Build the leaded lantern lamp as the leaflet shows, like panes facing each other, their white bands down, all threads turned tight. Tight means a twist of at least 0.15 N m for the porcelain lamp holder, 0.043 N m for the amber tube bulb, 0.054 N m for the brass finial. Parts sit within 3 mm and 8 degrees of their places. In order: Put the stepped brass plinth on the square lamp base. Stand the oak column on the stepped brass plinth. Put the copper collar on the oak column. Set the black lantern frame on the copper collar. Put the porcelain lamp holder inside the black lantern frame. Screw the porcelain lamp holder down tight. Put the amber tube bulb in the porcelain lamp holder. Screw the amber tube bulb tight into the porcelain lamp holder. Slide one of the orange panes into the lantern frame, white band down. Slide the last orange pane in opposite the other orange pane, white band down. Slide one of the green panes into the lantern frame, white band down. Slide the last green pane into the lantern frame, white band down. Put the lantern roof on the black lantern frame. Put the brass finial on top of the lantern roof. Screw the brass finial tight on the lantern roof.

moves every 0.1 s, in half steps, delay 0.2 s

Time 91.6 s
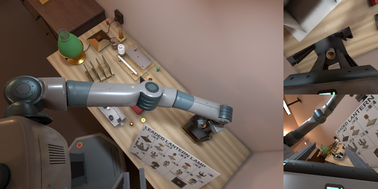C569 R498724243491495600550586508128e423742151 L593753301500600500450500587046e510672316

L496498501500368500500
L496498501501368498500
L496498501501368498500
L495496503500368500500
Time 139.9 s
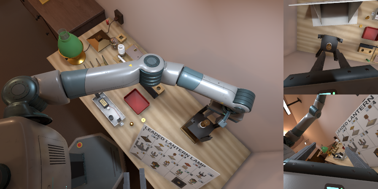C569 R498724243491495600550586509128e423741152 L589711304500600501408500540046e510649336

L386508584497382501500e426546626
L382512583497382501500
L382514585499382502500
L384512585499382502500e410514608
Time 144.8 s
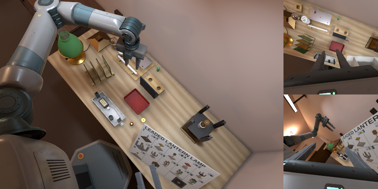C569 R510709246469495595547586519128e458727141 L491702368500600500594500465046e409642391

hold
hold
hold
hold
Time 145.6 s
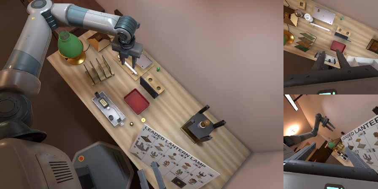C569 R512709248466495594547586521128e463727141 L488702369500600500595500468046e406642389

L484512507506492499500
L472526515513484499500
L455542526519476496500
L443554535525470494500
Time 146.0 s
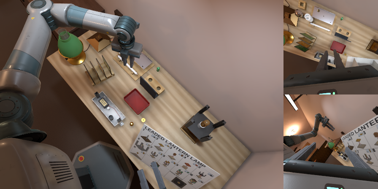C569 R511709249466496594547586521128e463727141 L487703369500600500595500470024e405642389

L435560540528466494500
L430562541528464496500
L430560541530464497500
L431562539531464500500
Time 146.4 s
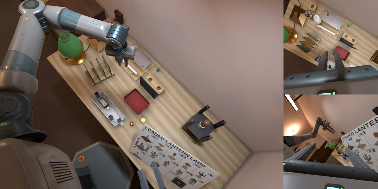C569 R511709248466496594547586521128e463727141 L479712375502599513599500485024e396642388

L431562539529464502500
L428560540531462503500
L427560542530462505500
L425560540530464505500
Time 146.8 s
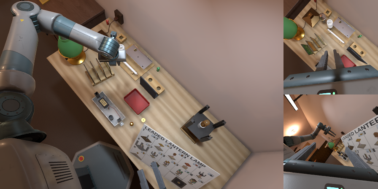C569 R511709249466496594547586521128e463727141 L467723382498595530600500507024e389644387

L426560539528464508500
L425560538530464509500
L426558536529464511500
L428556535528466513500e518536494
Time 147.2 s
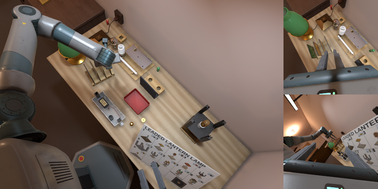C569 R511709249466496594547586521128e463727141 L455733390487589544596500529024e387648385

L437546529521470511500
L451536521518476509500
L469520511
hold
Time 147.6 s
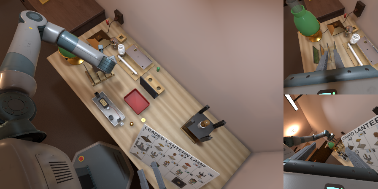C569 R511709249466496594547586521128e463727141 L443743396471580553588500547024e389654384

hold
hold
L499498497
hold
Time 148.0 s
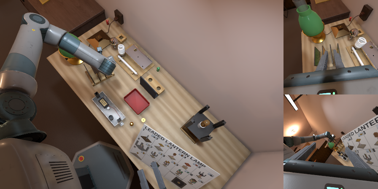C569 R511709249466496594547586521128e463727141 L439746398466577555585500553024e390656384

hold
hold
L502498497
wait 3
L496516502
L492536509
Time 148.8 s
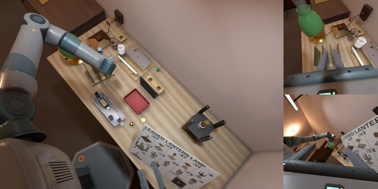C569 R511709249466496594547586521128e463727141 L439746398466577555585500553024e390656384

L487554513500498500500
L486560515
L489554514
L488546511
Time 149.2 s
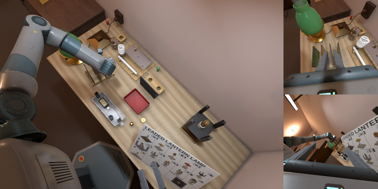C569 R511709249466496594547586521128e463727141 L438753400466577554585500553024e390658383

L492536509
L492526505
L496516502
hold
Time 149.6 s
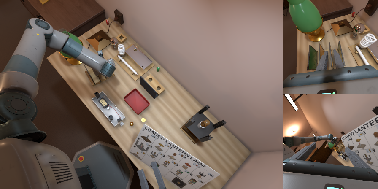C569 R511709249466496594547586521128e463727141 L437761402466577554584500554024e391662382

hold
L499498497500500500476
hold
hold
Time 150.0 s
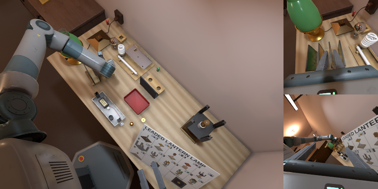C569 R511709249466496594547586521128e463727141 L436763403466577554585500553024e391663382

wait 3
L499470497
L499440497
L498408499
L499392497e478446512
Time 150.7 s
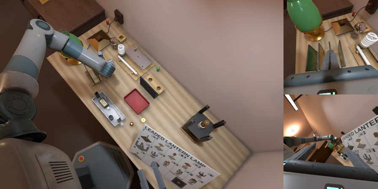C569 R511709249466496594547586521128e463727141 L436762403466577554585500553005e391662382

L502378497502502501500e478440512
L510372492502504501500
L533386478502514501500
L558408463500522500500
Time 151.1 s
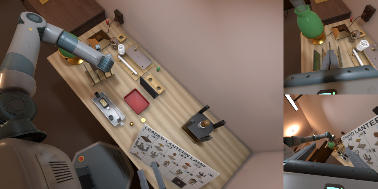C569 R511709249466496594547586521128e463727141 L437745403466577554585500553005e387653384

L585430447502530501500
L604446435502536501500
L617456427502538501500
L620460424500536500500e598536502
